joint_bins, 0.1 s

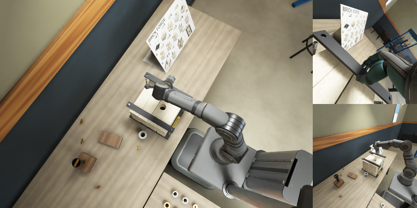R joints 10 20 8 89 -42 75 101, 493 -135 258, -1 -1 -100, -2 -100 1, 25, tips 13 20 105, 18 56 106, 3 57 105. Torso joints 581. Base. Camera 360 224 1243, 13 -23 -96, -86 -51 0

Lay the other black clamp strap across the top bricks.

127 129 129 128 129 130 130 30 128 128 128 128 128 128 128 128 128 128 128 128 128
